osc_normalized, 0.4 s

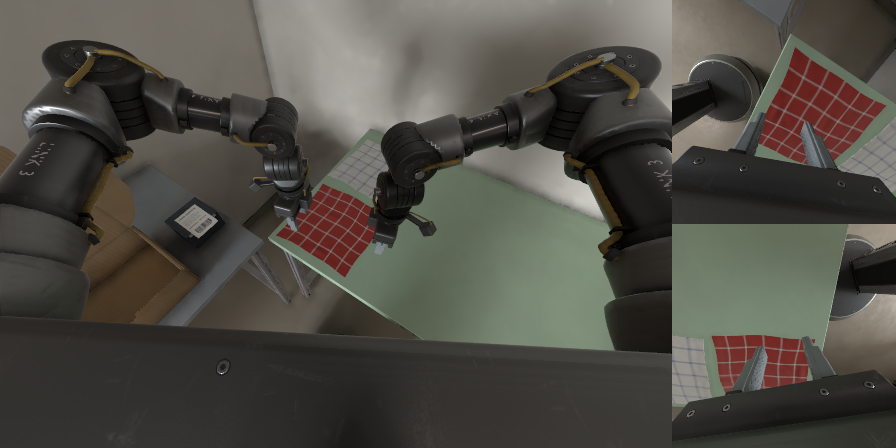R 419 -103 961, -1 0 -100, -97 26 0, 50. L 479 126 962, 0 -1 -100, 97 -26 0, 50. Base. Head 3 58. Camera 121 2 1514, 53 3 -85, 5 -100 0

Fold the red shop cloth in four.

[0.002, 0.003, 0.001, 0.000, 0.000, 0.000, 0.09, -0.001, 0.006, 0.001, 0.000, 0.000, 0.000, 0.08, 0.085, -0.001, -0.038, 0.000, 0.000]
